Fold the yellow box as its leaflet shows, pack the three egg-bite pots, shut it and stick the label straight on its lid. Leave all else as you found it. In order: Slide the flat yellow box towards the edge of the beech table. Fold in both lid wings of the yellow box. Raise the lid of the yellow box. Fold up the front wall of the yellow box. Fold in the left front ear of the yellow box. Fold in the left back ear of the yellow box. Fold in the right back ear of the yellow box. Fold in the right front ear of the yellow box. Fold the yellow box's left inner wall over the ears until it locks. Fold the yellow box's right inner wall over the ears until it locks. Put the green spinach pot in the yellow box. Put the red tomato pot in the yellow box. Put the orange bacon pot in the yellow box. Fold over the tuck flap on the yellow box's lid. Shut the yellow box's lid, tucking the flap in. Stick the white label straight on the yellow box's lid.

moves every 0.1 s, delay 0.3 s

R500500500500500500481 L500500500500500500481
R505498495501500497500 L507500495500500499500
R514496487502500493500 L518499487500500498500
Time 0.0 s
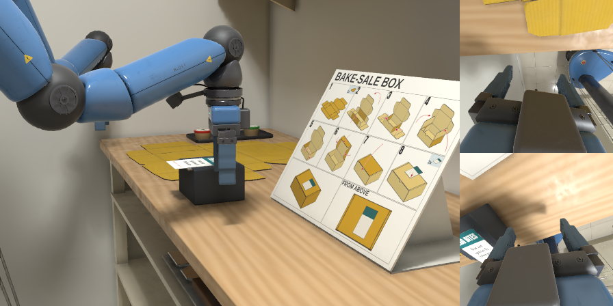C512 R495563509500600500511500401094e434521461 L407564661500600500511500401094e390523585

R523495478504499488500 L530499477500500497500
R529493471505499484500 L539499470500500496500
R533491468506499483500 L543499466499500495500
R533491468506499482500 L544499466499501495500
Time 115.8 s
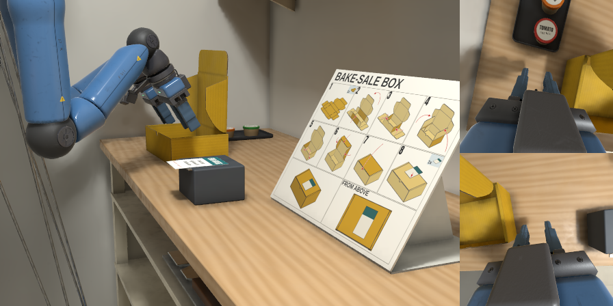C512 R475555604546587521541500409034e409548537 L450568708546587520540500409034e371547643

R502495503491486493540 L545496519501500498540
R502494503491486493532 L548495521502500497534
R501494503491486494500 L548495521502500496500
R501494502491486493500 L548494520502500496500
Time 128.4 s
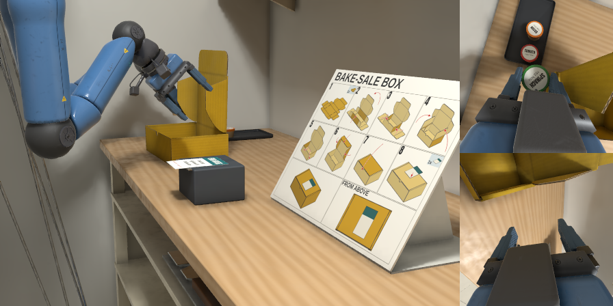C512 R478542610565570529564429529086e408548537 L459555702557578525542499409056e371547642

L527502456500500499500
L534502458
L536503459
L534506462500501500500
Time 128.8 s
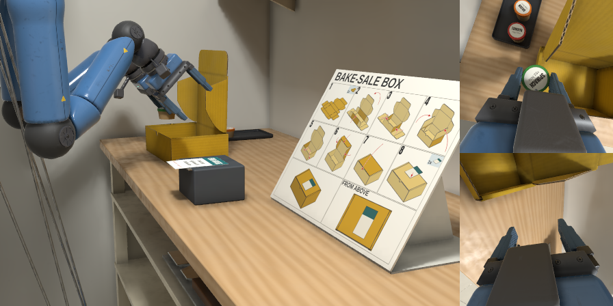C512 R478541610565570529564429528086e408548537 L453555683556579526543499410056e360548633

L527521471
L519535482501501499500
L509536492
L503529499
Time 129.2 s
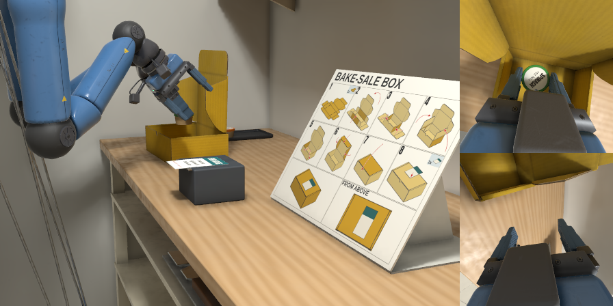C512 R478542610565570529564429529086e408548537 L468557665557578526543500410056e365548635

L500517501500501500500
hold
hold
hold
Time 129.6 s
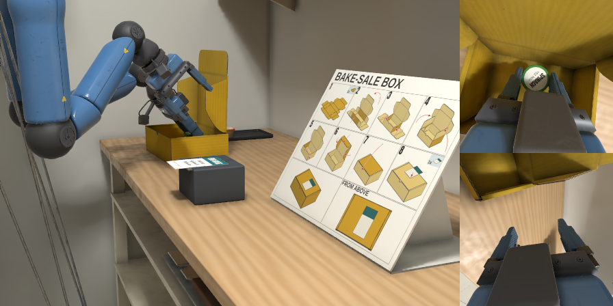C512 R478542610565570529564429529086e408548537 L474571660557577527542500409056e364548635

hold
hold
L500499501
hold
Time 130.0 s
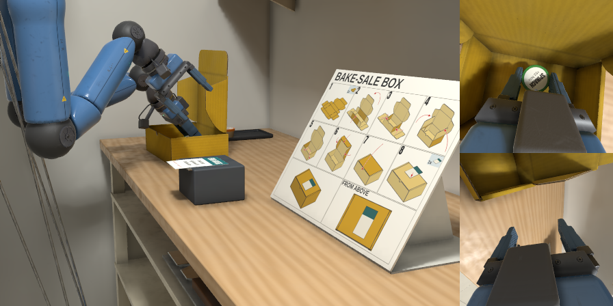C512 R478542610565570529564429528086e408548537 L473572660557577526541500409056e363548635

hold
hold
L500504500
L500509500
L500511501
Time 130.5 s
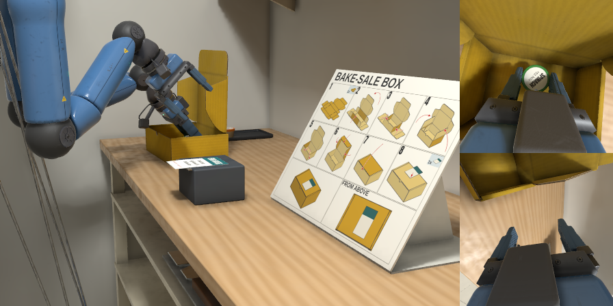C512 R478542610565570529564429529086e408548537 L473572660557577526541500409056e363548635

L500510501500500500514
L500506500
hold
hold
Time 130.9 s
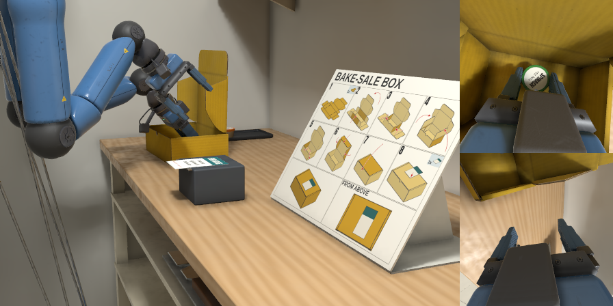C512 R478542610565570529564429529086e408548537 L474576661557577526541500409056e363548635

L500500500
hold
L500500500
hold
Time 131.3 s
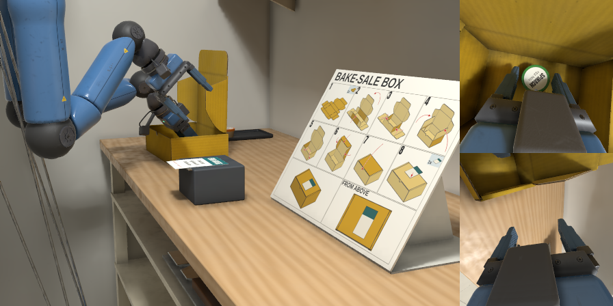C512 R478542610565570529564429529086e408548537 L474577661558577526541500409070e362548634

hold
L498487499499500500500
L496473500498500499500
L493462503498501499500
L489459509497501500500
L481471521496500502500
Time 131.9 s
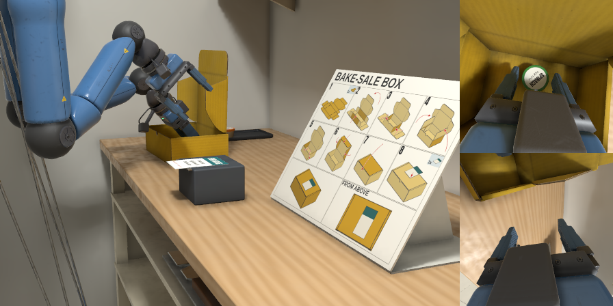C512 R478542610565570529564429529086e408548537 L473573660558578526541499409070e362548634

L473487533496500503500
L469496539497501503500
L467500540497501504510
L468501540497501504500
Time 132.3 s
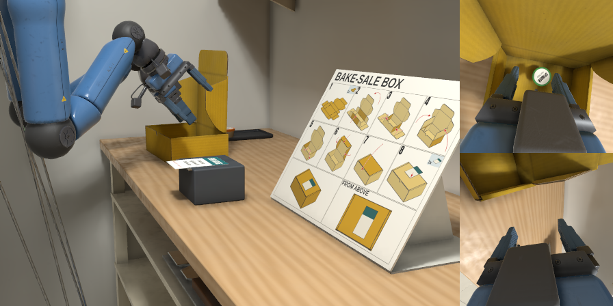C512 R478542610565570529564429528086e408548537 L467559667557579521541495409070e364548635

L472500541498500504500
L489501542499500505500
L508503543500500505500
L524503541500500506500
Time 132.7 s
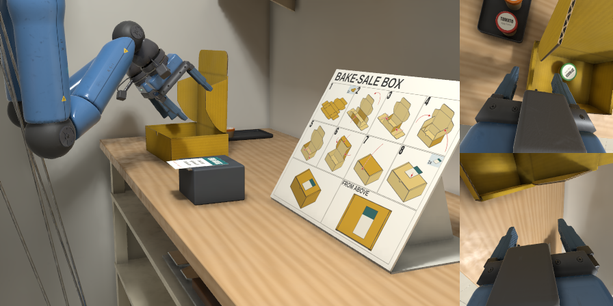C512 R478542610565570529564429529086e408548537 L453559685553583516539493408070e363548635

L533503537500500506500
L537502534501499506500
L536501531501499506500
L530500525501499505500
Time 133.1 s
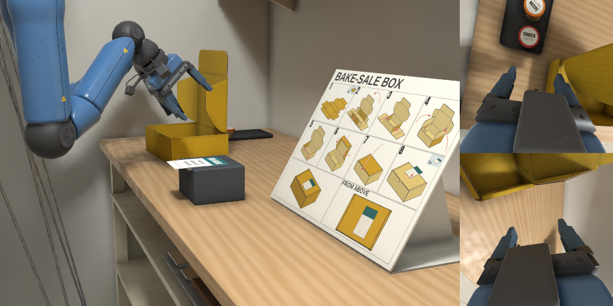C512 R478542610565570529564429529086e408548537 L458560703547587515539495408080e375546645

L522500517502499503500
L512500508
hold
hold
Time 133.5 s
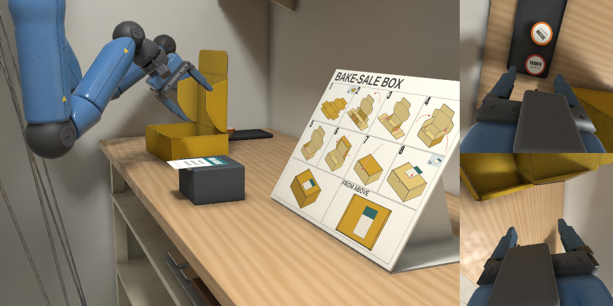C512 R478542610565570529564429529086e408548537 L472561715539591516540499408080e391540658

hold
L500500500
L502505501500500500491
L504514502
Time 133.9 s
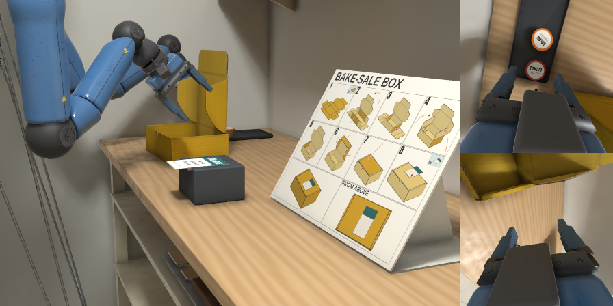C512 R478542610565570529564429529086e408548537 L474561717539590518541500409080e394538660

L505523502
L505531502499500500500
L504531501
L501524501
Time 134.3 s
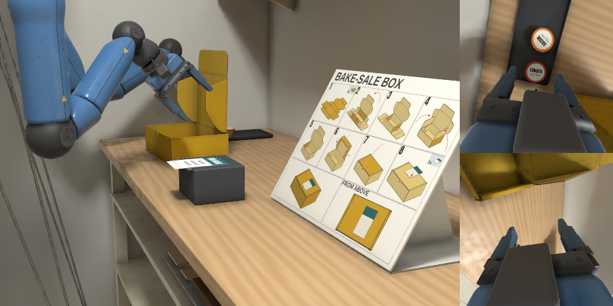C512 R478542610565570529564429529086e408548537 L475565717539590518541500409072e394538660

L500515500500500500493
L500507500
hold
hold
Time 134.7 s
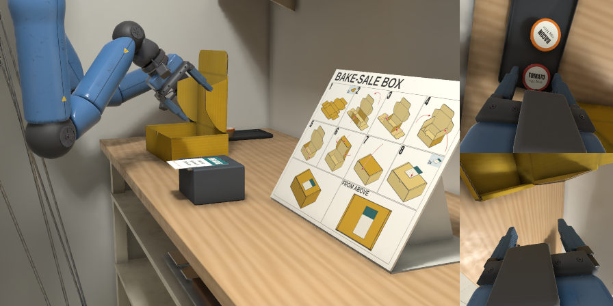C512 R478542610565570529564429529086e408548537 L477577718539591517541499409064e393539659

L500500500500500500490
hold
hold
hold
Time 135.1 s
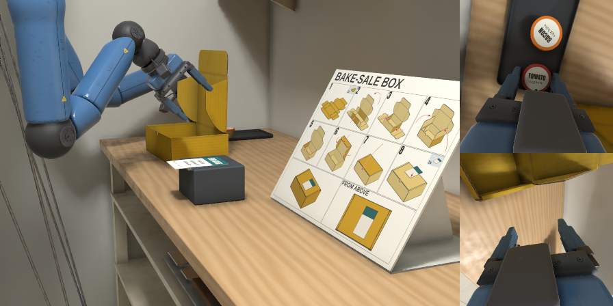C512 R478542610565570529564429529086e408548537 L477578718539591517541499409057e393539659

L500500500500500500497
hold
L500492500
L499480500
L498466500499498499500
L495455499499495499500
L486458491498494499500
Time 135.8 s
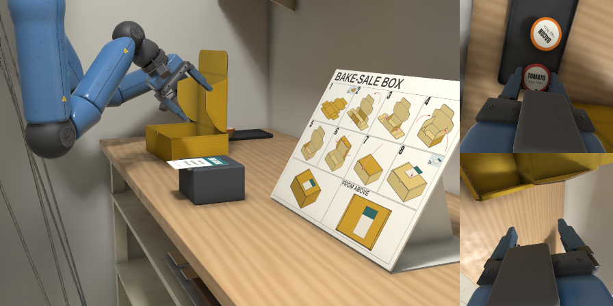C512 R478542610565570529564429529086e408548537 L477575718539591517541499409055e393539659

L474473479498494499500
L464486471498494499500
L461494467498494499500
L461498465498494500500
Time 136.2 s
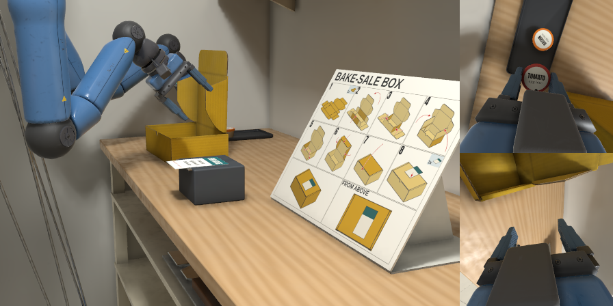C512 R478542610565570529564429529086e408548537 L470558714539590518548497412055e391540658

L462500463499495500500
L472501459500495501500
L486501453500495501500
L500502451501495501500
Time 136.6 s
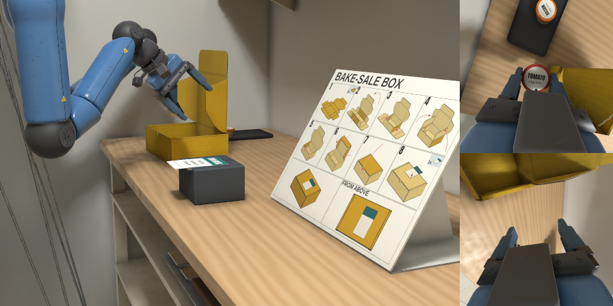C512 R478542610565570529564429529086e408548537 L455556701538590519555494416055e381545649

L510504451501495502500
L514515458501496502500
L511531471501498501500
L505538483501499501500
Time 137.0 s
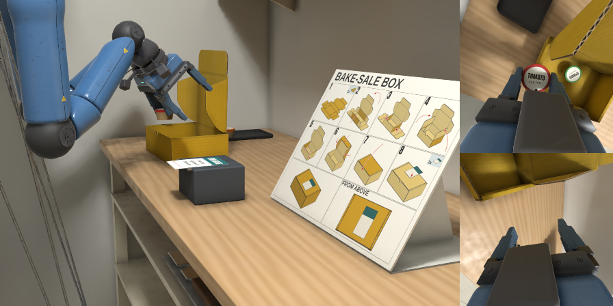C512 R478542610565570529564429528086e408548537 L451557681536590523561496421055e370547638

L501533493501500501500
L500521499
L500509500
hold
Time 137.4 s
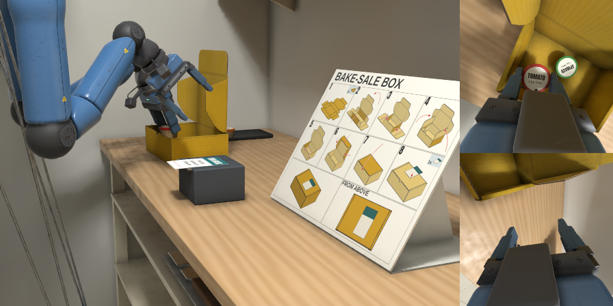C512 R478542610565570529564429529086e408548537 L454570670533591527564500423055e365548635

hold
hold
L500504499
L500509499
L500511499
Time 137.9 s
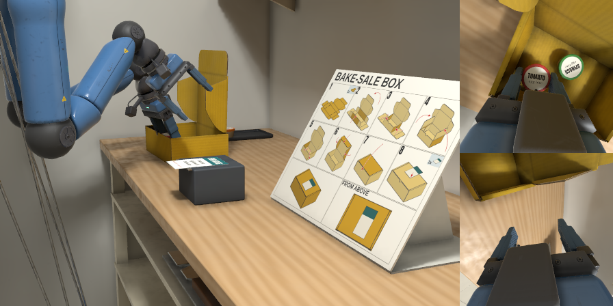C512 R478542610565570529564429529086e408548537 L455574670533591527564500423055e363548635

L500510499500500500515
L500506499
L500503499
hold
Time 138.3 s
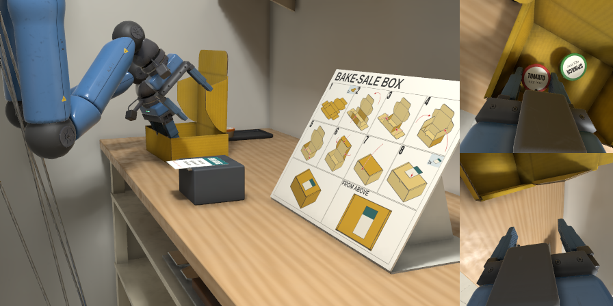C512 R478542610565570529564429529086e408548537 L455577669533591527564500423055e362548634

hold
hold
hold
hold
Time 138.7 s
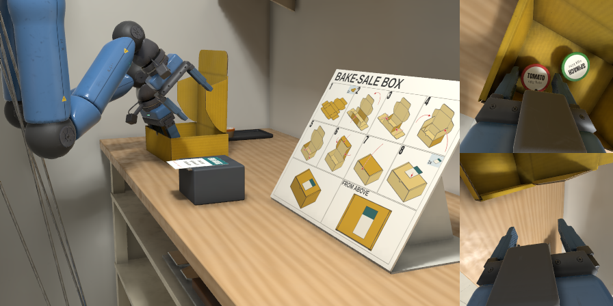C512 R478542610565570529564429529086e408548537 L455579669533591527564500423070e361548634

L498487498
L496473496500500501500
L495463497500501502500
L493459503500502502500
L490469520499505500500
L488484536497508498500
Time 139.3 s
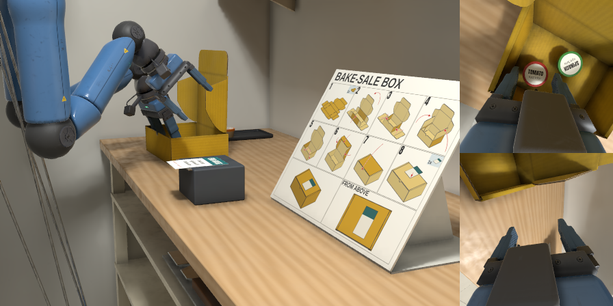C512 R478542610565570529564429529086e408548537 L453569668532591526563501422070e364548635

L488495545497509498500
L492501547498508498500
L504502545498508497500
L516502543499509498510
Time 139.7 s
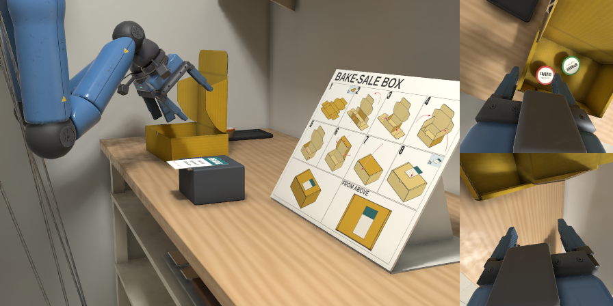C512 R478542610565570529564429528086e408548537 L449560678535591521556497417070e367547636

L527501539501509499500
L534500535501510500500
L538499532502510500500
L539499531503509500500
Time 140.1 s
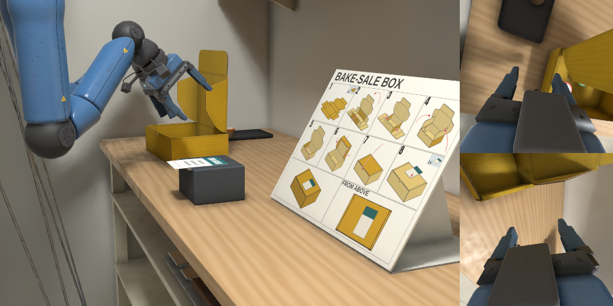C512 R478542610565570529564429528086e408548537 L453561698540591513544494411070e374546644

L541500527503509501500
L542500524502509501500
L544501523502510500500
L543501522502509500500
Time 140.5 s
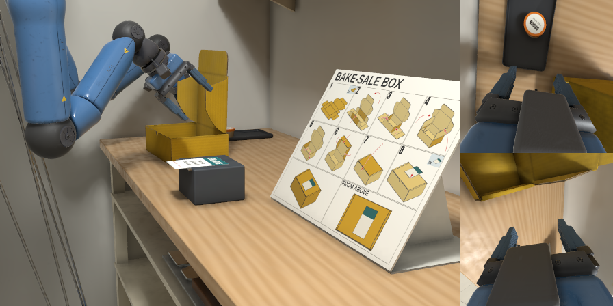C512 R478542610565570529564429529086e408548537 L470561712542590510530496405080e388541657

L535500517502506500500
L525499511
L513500505
L504499500501500500500
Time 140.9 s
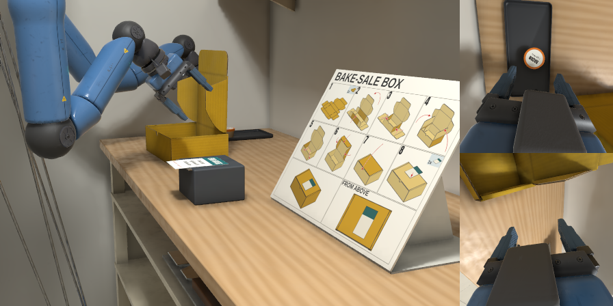C512 R478542610565570529564429529086e408548537 L490561723542591506516499401080e406529670

L500499499
hold
hold
hold
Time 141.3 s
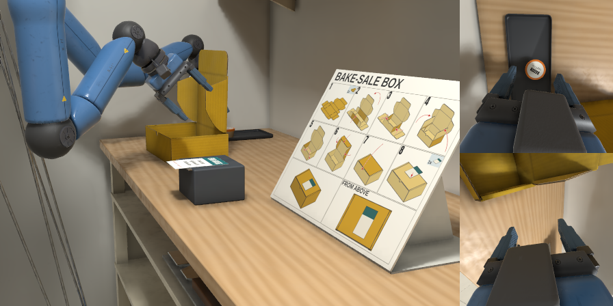C512 R478542610565570529564429529086e408548537 L493561724542591506516500401080e408526672

L504509501500500500491
L507519501
L507527501
L506532501
L503528501
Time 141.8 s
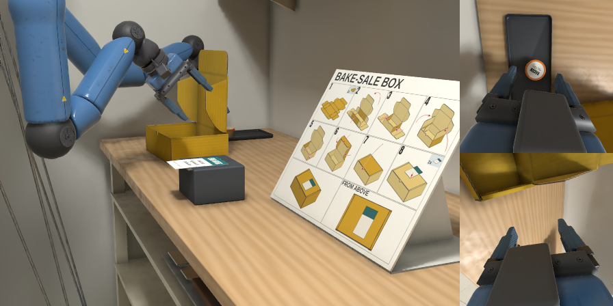C512 R478542610565570529564429529086e408548537 L494563725542591507516500401080e408526671

L501520500500500500493
L500511500
hold
L500500500
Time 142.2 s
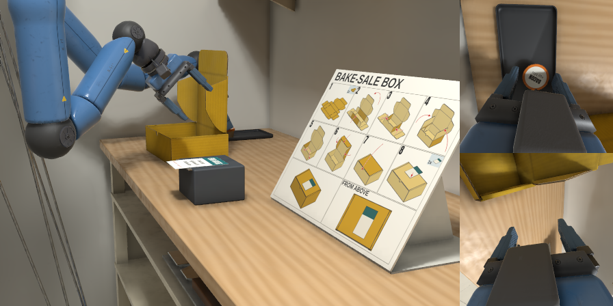C512 R478542610565570529564429529086e408548537 L496576725542591506516500401071e409526671

L500500500500500500490
hold
hold
hold
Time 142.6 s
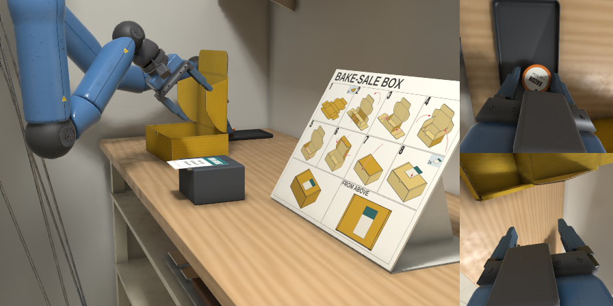C512 R478542610565570529564429529086e408548537 L496579725542591506516500401064e409526672

L500499500500500500497
hold
L499492500
L499479500
L498466499500500499500
L494455497
L483459491
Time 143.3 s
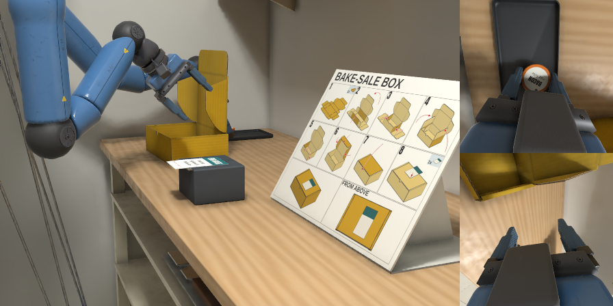C512 R478542610565570529564429529086e408548537 L496577725542591506516500401055e409526672

L468473483499500500500
L457488477
L453495474
L453499471
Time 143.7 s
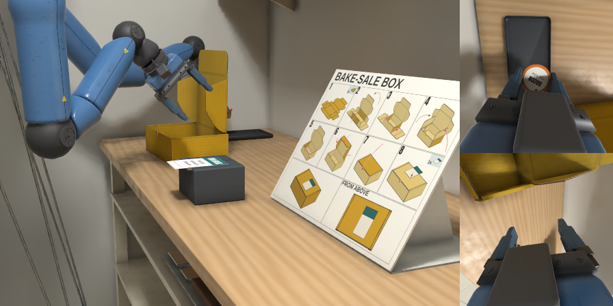C512 R478542610565570529564429529086e408548537 L493561723543590507516500401055e408527671

L455500469499500500500
L458501466
L460501464
L463501461
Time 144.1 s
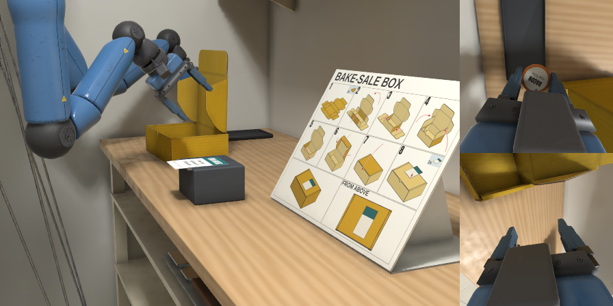C512 R478542610565570529564429529086e408548537 L473557713543590506516499401055e394538662

L467501457
L481501453
L500501451
L513501449
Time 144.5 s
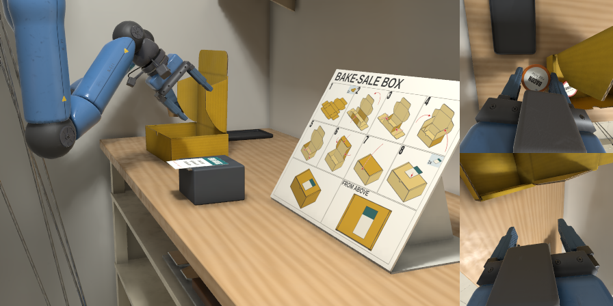C512 R478542610565570529564429529086e408548537 L456557698543590506516499401055e379545649

L519501449
L521501450
L521500451500500500500
L521500451
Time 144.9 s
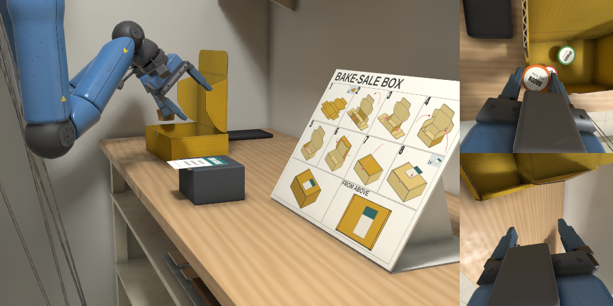C512 R478542610565570529564429528086e408548537 L453557676543590506516499401055e370547639

L521501450500500500500
L518512457
L513530470
L507538483500500500500
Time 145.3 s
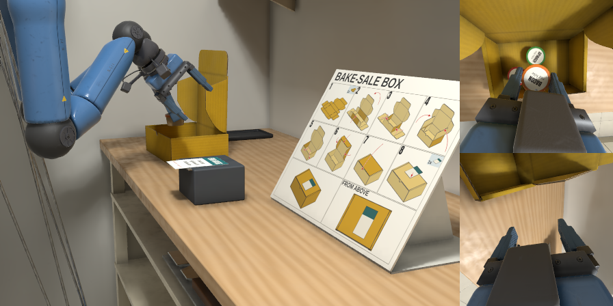C512 R478542610565570529564429529086e408548537 L462557655542590506516499401055e371547636

L502534494
L499522499
L499510501
hold
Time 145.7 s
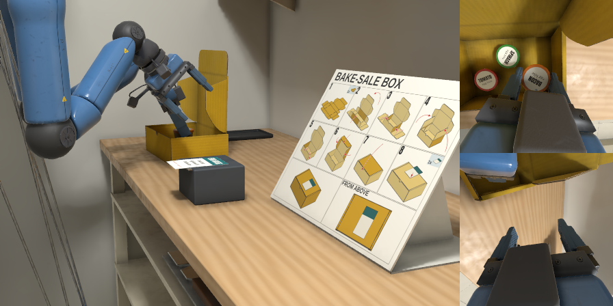C512 R478542610565570529564429528086e408548537 L468568640542590507517500401055e370547635

hold
hold
L499504500
L499508501
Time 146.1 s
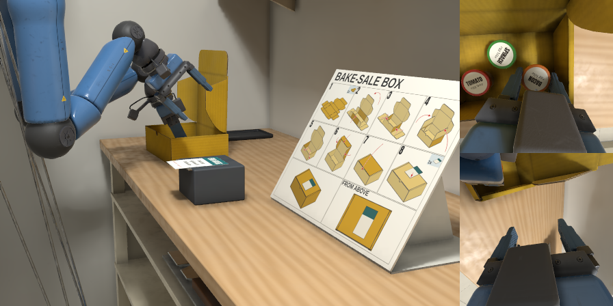C512 R478542610565570529564429529086e408548537 L468574640542590507516500401055e368547635

L500510501
L500510501500500501515
L500507500
L500503500
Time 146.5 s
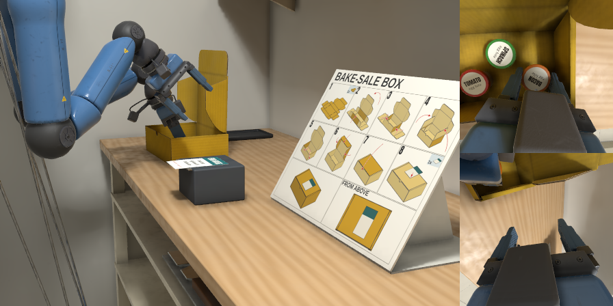C512 R478542610565570529564429529086e408548537 L468576640542590507516500401055e367547635

hold
hold
hold
hold
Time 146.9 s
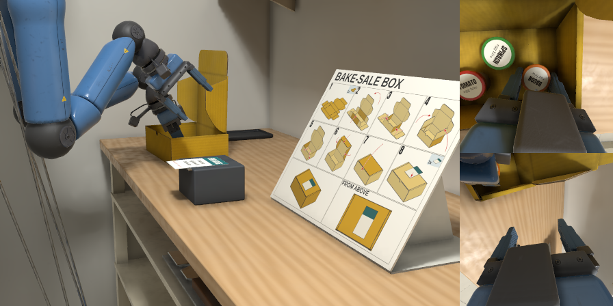C512 R478542610565570529564429529086e408548537 L468579641541591507516500401061e367547635

hold
L500482500
L500464500
L500457500
L501460502
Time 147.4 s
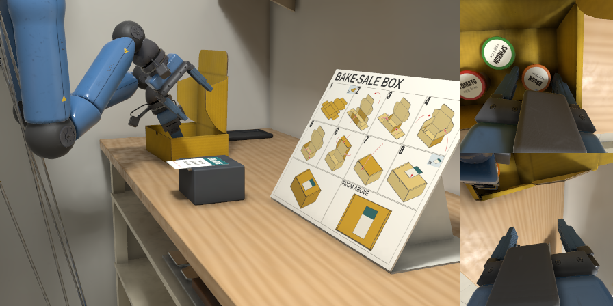C512 R478542610565570529564429529086e408548537 L468578641541591507516500401070e367548635

L507469514500500500500
L513478526
L516483533
L515485531
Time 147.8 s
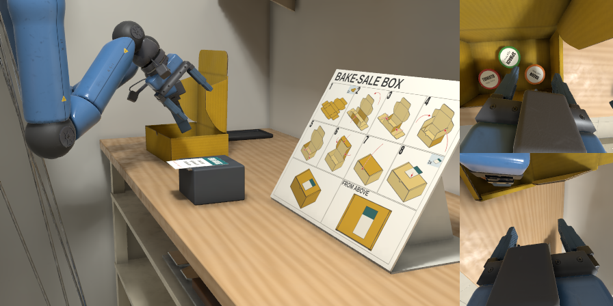C512 R478542610565570529564429528086e408548537 L468560642542591507516500401070e373547635

L509490519
L502496506
hold
hold
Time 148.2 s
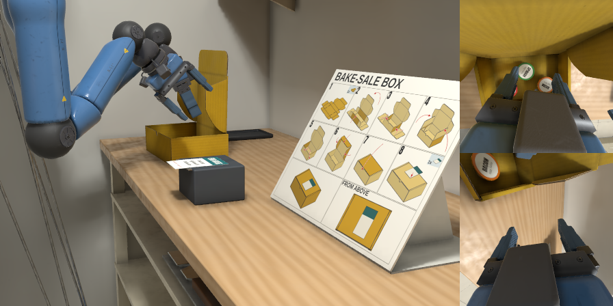C512 R478542610565570529564429529086e408548537 L475553655542591507516500401070e384545638

hold
hold
L501501500
hold
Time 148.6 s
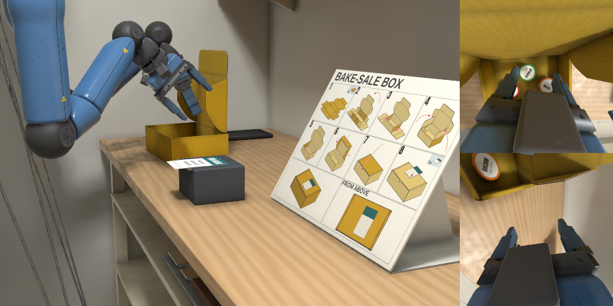C512 R478542610565570529564429528086e408548537 L475553655542591507516500401070e386545639

hold
hold
B498498501
B493491505
B486482511
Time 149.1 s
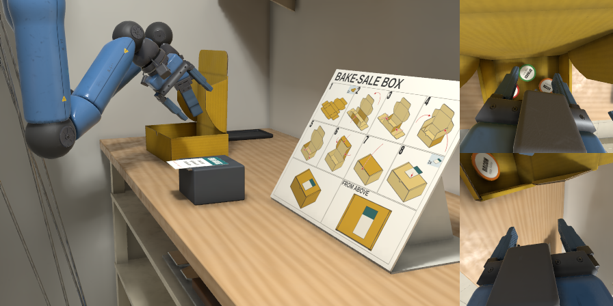C512 R478542610565570529564429529086e408548537 L475553655542591507516500401070e386545639

B479473516
B475468519
B474466520
B476469518
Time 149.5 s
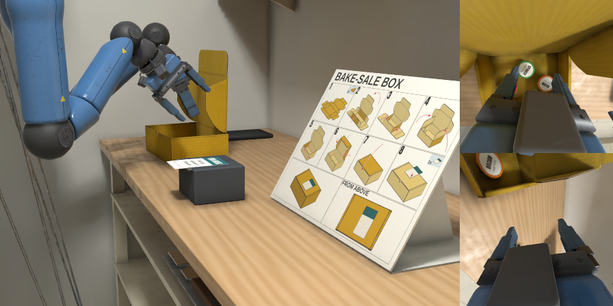C512 R476542606564571531563429531086e408548530 L471554651541591508519499402070e382545631

B479474516
B485482512
B493491506
hold
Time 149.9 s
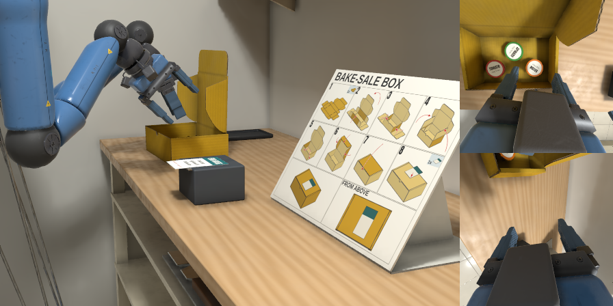C512 R470541594562570535562429533086e407548518 L463552638541591511524500403070e376545618

hold
R504503506501503504460 L504497505503503500516 B500500500
R506504507502506508460 L507492505507507499500
R509505507504508511460 L509487505510510499500
